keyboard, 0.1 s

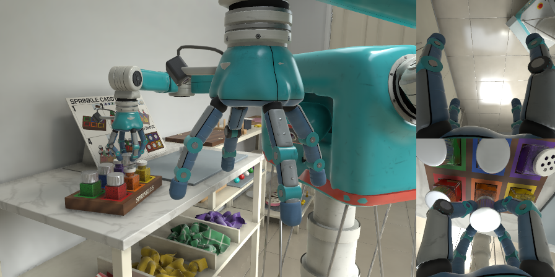R -220 213 866, 0 100 1, 79 0 61, 34, tips 0 -24 121, 24 0 121, 0 23 121, -24 0 121. L 44 98 297, 0 100 0, -27 0 96, 126, tips 0 73 123, 73 0 123, 0 -73 123, -73 0 123. Base. Camera 335, 0 18 98, 100 -1 0

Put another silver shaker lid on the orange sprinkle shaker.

R> f4 x14
